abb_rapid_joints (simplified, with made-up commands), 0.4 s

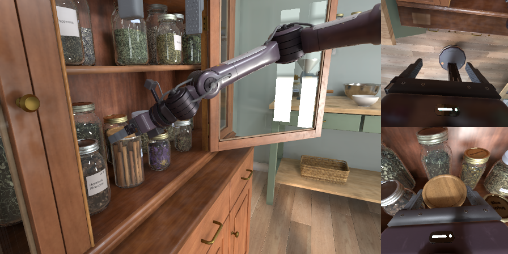R joints 84 23 -107 75 -17 -42 -63, 746 -55 158, 89 8 -45, 9 -100 0, 102. L joints 156 33 -129 107 -81 50 149, 423 190 396, 0 0 -100, 0 -100 0, 110. Torso joints 763. Camera 278 417 342, 46 -85 -26, -88 -47 -2
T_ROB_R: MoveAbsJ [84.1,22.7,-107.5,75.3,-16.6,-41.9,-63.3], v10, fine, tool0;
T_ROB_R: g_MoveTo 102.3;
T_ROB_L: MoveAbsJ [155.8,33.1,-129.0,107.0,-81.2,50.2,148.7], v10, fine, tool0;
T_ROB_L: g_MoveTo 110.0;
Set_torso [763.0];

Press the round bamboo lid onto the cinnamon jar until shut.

T_ROB_R: MoveAbsJ [83.1,22.1,-106.9,74.0,-18.6,-40.9,-62.6], v40, fine, tool0;
T_ROB_R: g_MoveTo 88.9;
T_ROB_L: MoveAbsJ [155.7,32.8,-129.2,106.4,-81.2,50.4,148.2], v10, fine, tool0;
Set_torso [761.9];
